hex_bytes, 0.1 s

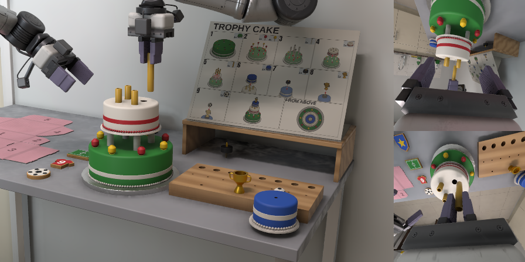R -102 168 1248, 1 100 0, 91 -1 -41, 15. L -286 234 1287, 75 64 -17, 22 0 98, 94. Base. Camera 465, 1 26 96, 100 -4 0

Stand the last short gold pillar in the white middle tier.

7F07DC850800800800E33800800800800800800000800800800
